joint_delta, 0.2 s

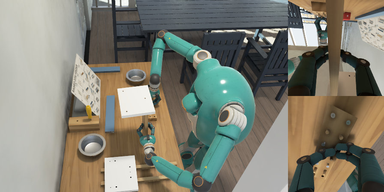R joints 87 76 -109 129 -112 55 53, 315 -270 33, 0 -1 -100, -91 -41 0, 0, tips 0 -10 129, 12 8 131, -12 7 129. L joints 42 50 -57 95 -17 41 -23, 409 11 143, 2 -100 1, 100 2 -1, 11, tips 0 13 144, 12 -15 146, -12 -15 146. Torso joints 474. Base. Camera 568 958 1283, -11 -72 -68, -99 12 4

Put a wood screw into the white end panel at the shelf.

R505505502505506504497499t500501500i500498499m500500500 L501499499500498500499489t500468481i500533481m500530483 B500500500
